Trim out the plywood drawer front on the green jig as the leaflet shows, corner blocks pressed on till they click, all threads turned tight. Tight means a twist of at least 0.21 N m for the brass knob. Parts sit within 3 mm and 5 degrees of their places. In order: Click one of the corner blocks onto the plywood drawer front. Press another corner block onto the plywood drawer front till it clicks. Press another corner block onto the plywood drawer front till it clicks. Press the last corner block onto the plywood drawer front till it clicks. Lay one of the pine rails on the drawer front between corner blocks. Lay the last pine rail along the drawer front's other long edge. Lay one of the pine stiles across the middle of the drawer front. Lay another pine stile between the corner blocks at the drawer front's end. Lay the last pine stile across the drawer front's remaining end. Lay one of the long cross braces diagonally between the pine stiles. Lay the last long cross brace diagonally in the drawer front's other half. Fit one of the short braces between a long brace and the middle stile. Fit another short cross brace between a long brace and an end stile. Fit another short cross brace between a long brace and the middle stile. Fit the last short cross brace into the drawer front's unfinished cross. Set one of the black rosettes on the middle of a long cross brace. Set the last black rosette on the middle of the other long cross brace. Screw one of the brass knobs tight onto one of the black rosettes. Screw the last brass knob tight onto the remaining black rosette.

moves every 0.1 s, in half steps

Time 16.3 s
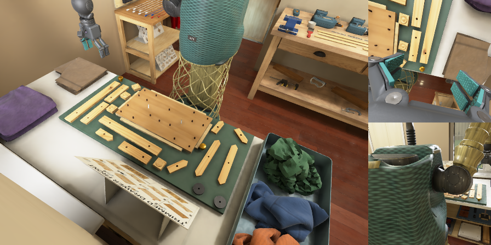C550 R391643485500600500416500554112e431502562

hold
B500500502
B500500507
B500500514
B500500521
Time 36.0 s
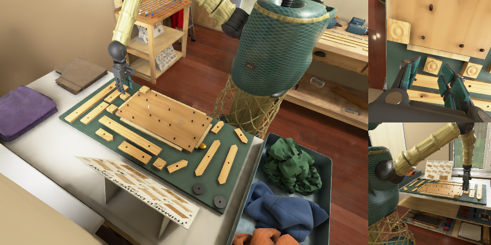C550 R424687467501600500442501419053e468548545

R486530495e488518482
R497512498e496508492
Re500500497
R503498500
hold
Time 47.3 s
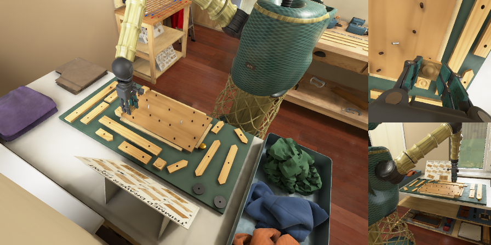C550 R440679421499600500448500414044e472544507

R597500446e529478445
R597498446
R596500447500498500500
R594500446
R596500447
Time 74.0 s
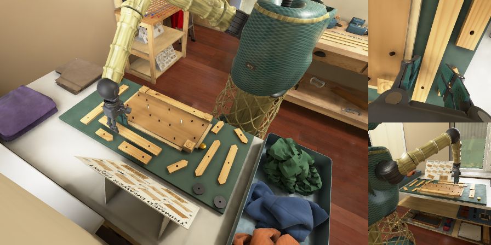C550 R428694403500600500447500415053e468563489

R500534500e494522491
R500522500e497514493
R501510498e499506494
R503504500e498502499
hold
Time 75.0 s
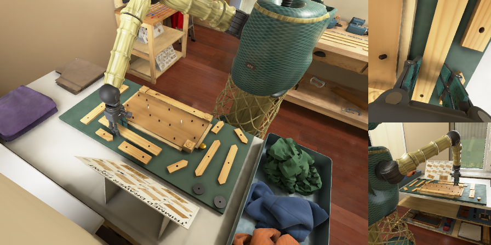C550 R427700403500600500446500416045e467566488

R500500500500500500490
R500490500500500500490
R500470500500500500490
R506448502
R517432504500498500500
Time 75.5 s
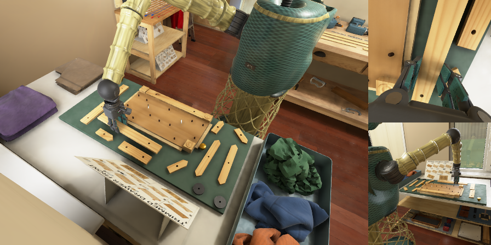C550 R428692403500600500447500415044e468563489

R535430510
R559444517500498497500
R579466524500498497500
R588486525500496497500e517458524
R584502523500496497500e512472518
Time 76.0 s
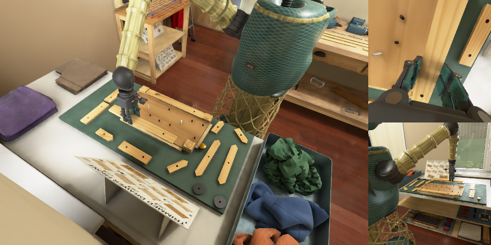C550 R446682408500600499449499414044e473548496

R574512520e510480510
R556518518501498496500e507488500
R536524511e501500496
R517520504
R506510502
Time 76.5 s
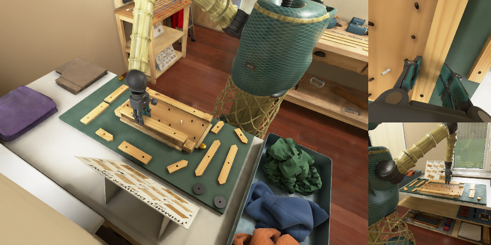C550 R457687411502600499450500413044e475545496

hold
hold
hold
R501506498
R500512500
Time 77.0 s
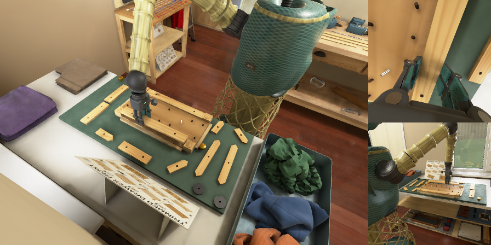C550 R457688411502600499450500414044e475546496

R502516501
R500514500
R497508500
R496504502
R499504502500500503500
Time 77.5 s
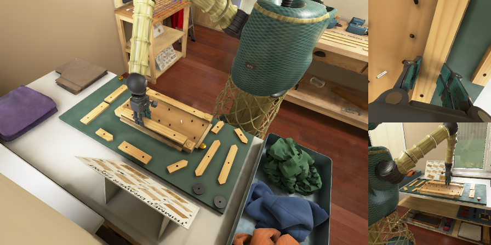C550 R457691412502600499450500413044e474547494

R500506500501500506500
R501514498
R502518497
R501516498
R500510497
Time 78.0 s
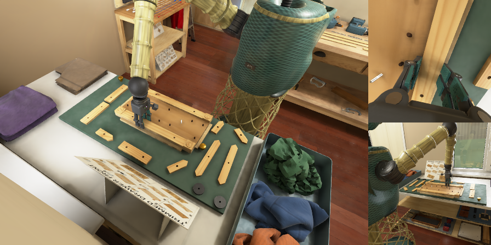C550 R457695412500600500450500413044e475548491

hold
hold
hold
R500500497500500500510
R500500497500500500508
hold
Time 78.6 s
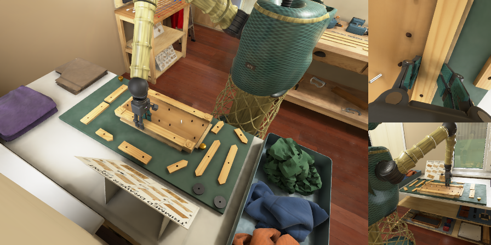C550 R457695411500600500450500413053e475549490

hold
R501486498
R501464498
R498446482
R495442455
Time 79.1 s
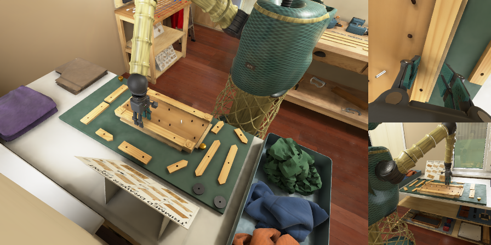C550 R457688409500600500450500413053e476545492

R492456424
R490480403500502500500
R488496392
R488500392e507550427
R488508399e508554430
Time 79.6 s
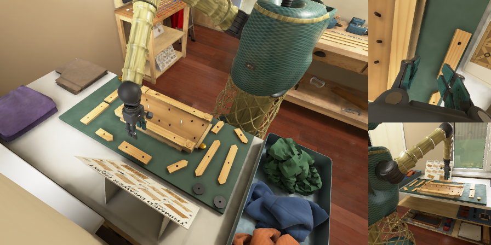C550 R453682384500600500449500414053e479553477

R490520410e508556433
R492530431
R496536461
R499530484499502502500
hold
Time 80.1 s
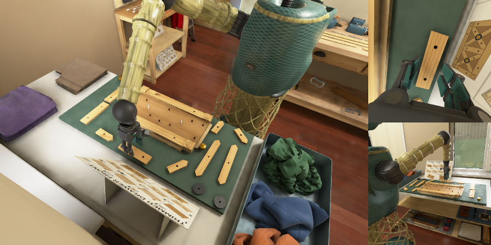C550 R451689369500600500449500414053e480565464

R500502500
hold
R500500500
R500510500
R502528501
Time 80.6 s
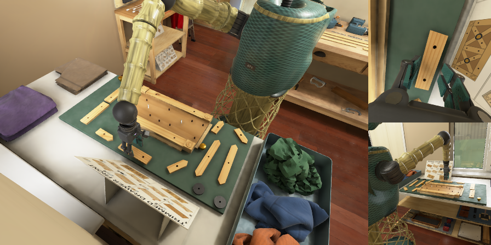C550 R451691368500600500448500414053e480565463

R502540501
R500538500
R500526500
R500516500
R500508500
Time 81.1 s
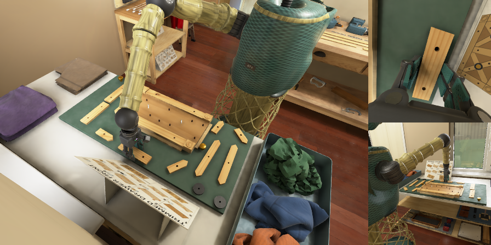C550 R451699369500600500448500414053e480570461

hold
hold
hold
hold
R500498500500500500460
R500498500500500500460
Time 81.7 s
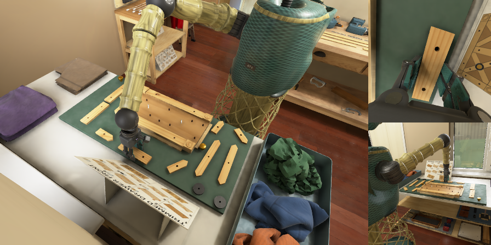C550 R451699369500600500448500414045e480570461

R501500498500500500460
R501500498500500500490
R502496501500500500490
R502476501500500500490
R502450504500502500500
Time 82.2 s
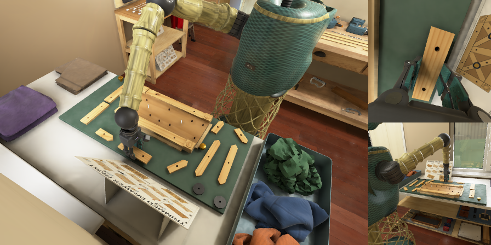C550 R451696369500600500448500414044e480569462

R510430514500510500500
R516426529500520500500e506438536
R521442539500530497500e508438537
R525468547500536497500e511444532
R526488550500538497500
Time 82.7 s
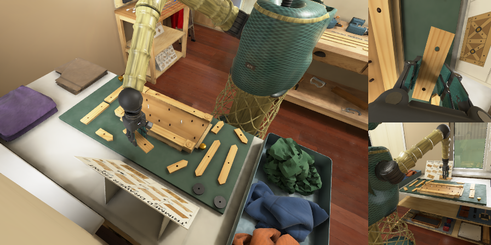C550 R457682378500600498429499430044e483553470

R529496550500538497500
R528498551500538497500
R526498550501536498500
R529498550501536498500
R529500550498538499500
